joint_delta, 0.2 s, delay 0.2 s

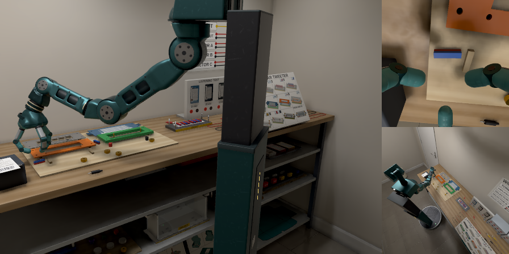R joints -10 47 66 23 -84 157, 616 150 63, -17 6 -98, -77 -64 9, 51, tips 0 -34 139, 29 17 139, -29 17 139. Torso joints 665. Base. Camera -324 936 503, 37 -88 -29, -92 -39 2

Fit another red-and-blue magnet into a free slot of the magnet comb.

R503474456502568473501t500501501i500500499m500500500 B500500500
